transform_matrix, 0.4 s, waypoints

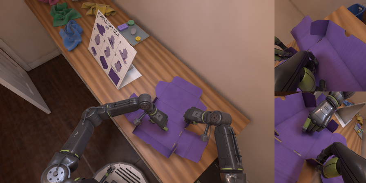R 599 -123 815, 9 -13 -99, 3 99 -13, 0, tips 14 39 124, 24 54 125, 6 54 125, -10 40 65, -21 39 59. L 496 15 759, 1 -1 -100, 0 100 -1, 28, tips 15 -17 107, 16 -77 108, 6 -43 75, -10 -40 66, -22 -39 60. Base. Camera 233 -17 1666, 38 25 -89, 56 -83 0
right matrix: -0.995 0.033 0.093 0.599 0.020 0.991 -0.135 -0.123 -0.096 -0.132 -0.987 0.815; gripper: 0.000; thumb: 0.014 0.039 0.124; index: 0.024 0.054 0.125; middle: 0.006 0.054 0.125; ring: -0.010 0.040 0.065; little: -0.021 0.039 0.059
left matrix: -1.000 -0.001 0.014 0.496 -0.001 1.000 -0.012 0.015 -0.014 -0.012 -1.000 0.759; gripper: 0.028; thumb: 0.015 -0.017 0.107; index: 0.016 -0.077 0.108; middle: 0.006 -0.043 0.075; ring: -0.010 -0.040 0.066; little: -0.022 -0.039 0.060
base: 0.000 0.000 0.000

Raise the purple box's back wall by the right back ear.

right matrix: -0.986 0.043 0.162 0.573 0.021 0.990 -0.138 -0.123 -0.167 -0.133 -0.977 0.820; thumb: 0.017 0.054 0.119; index: 0.022 0.045 0.123; middle: 0.005 0.047 0.122; ring: -0.010 0.040 0.061; little: -0.020 0.040 0.055
left matrix: -1.000 0.002 -0.002 0.493 0.002 1.000 0.003 0.016 0.002 0.003 -1.000 0.740; gripper: 0.034; thumb: 0.013 -0.014 0.109; index: 0.015 -0.084 0.112; middle: 0.006 -0.043 0.074; little: -0.021 -0.039 0.059
